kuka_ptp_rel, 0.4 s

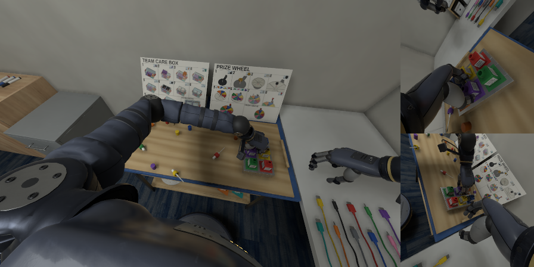R joints 71 83 -76 122 98 -52 -21, 430 -280 193, 0 0 -100, 57 82 0, 39, tips 14 20 124, 24 74 125, 6 73 125, -9 40 66, -21 39 60. L joints 71 19 -93 94 56 -44 2, 515 -74 71, 24 4 -97, -22 98 -1, 29, tips 16 -25 124, 23 -69 125, 6 -69 125, -10 -43 56, -22 -42 51. Torso joints 721. Base. Head 23 53. Camera 119 29 625, 56 24 -79, 39 -92 0

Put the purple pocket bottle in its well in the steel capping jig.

R: PTP_REL {A1 0.01, A2 0.04, A3 0.01, A4 0.07, A5 -0.02, A6 0.00, A7 0.04}
R: GRIP(38.6)
L: PTP_REL {A1 0.32, A2 0.22, A3 0.02, A4 0.51, A5 0.54, A6 -0.15, A7 -0.49}
L: GRIP(33.8)
L: SET_thumb({thumb_x -1.9, thumb_y 24.0, thumb_z 6.3})
L: SET_index({index_x 0.1, index_y -13.9, index_z 3.3})
L: SET_middle({middle_x 0.6, middle_y -13.3, middle_z 3.4})
